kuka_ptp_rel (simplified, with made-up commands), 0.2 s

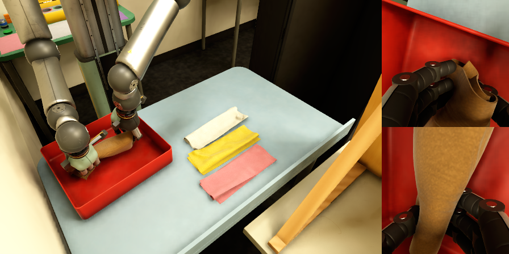R joints 0 1 8 86 -6 -110 -20, 358 -295 37, -42 0 -91, 86 31 -40, 16, tips 0 -36 145, 23 4 147, 0 -2 146, -23 -3 146. L joints 59 -18 -114 48 -69 10 -3, 316 -124 48, -41 0 -91, 87 31 -39, 16, tips 0 35 144, 23 3 145, 0 2 145, -23 1 146. Torso joints 919. Base. Camera 984 -319 714, -58 41 -70, 60 80 -2

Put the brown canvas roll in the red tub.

R: PTP_REL {A1 1.04, A2 0.14, A3 -0.19, A4 -1.56, A5 0.05, A6 0.51, A7 0.12}
R: GRIP(13.7)
L: PTP_REL {A1 -0.08, A2 -0.76, A3 -0.60, A4 -2.24, A5 0.03, A6 1.08, A7 -1.22}
L: GRIP(14.6)
